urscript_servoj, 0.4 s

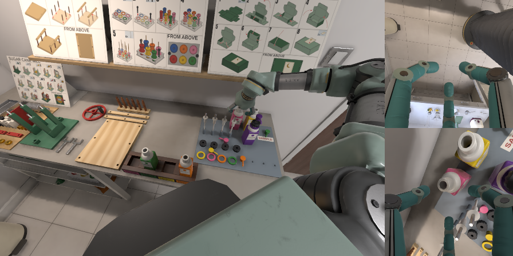R joints 103 73 -122 111 -143 76 65, 486 -490 195, 37 -26 -89, -70 56 -45, 72, tips 0 -44 146, 38 22 147, -38 22 146. L joints 14 130 14 103 -93 133 -117, 269 423 585, 0 0 -100, 5 -100 0, 40, tips 0 28 146, 24 -14 146, -24 -14 146. Torso joints 462. Head -25 50. Camera 93 -34 693, 58 -28 -77, -43 -90 0
servoj([1.8057, 1.2799, -2.1336, 1.9301, -2.5007, 1.3327, 1.1283]) # right
rq_move(126) # right
set_thumb([0.000, -0.044, 0.146]) # right
set_index([0.038, 0.022, 0.147]) # right
set_middle([-0.038, 0.022, 0.146]) # right
servoj([0.2388, 2.2672, 0.2490, 1.7943, -1.6224, 2.3272, -2.0398]) # left
rq_move(184) # left
set_thumb([0.000, 0.028, 0.146]) # left
set_index([0.024, -0.014, 0.146]) # left
set_middle([-0.024, -0.014, 0.146]) # left
set_torso([0.462])
set_head([-0.4430, 0.8729])

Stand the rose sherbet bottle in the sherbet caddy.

servoj([1.8082, 1.2768, -2.1696, 1.8722, -2.4765, 1.2710, 1.0940]) # right
set_thumb([0.000, -0.044, 0.147]) # right
servoj([0.2407, 2.2658, 0.2484, 1.7972, -1.6229, 2.3270, -2.0379]) # left
rq_move(183) # left
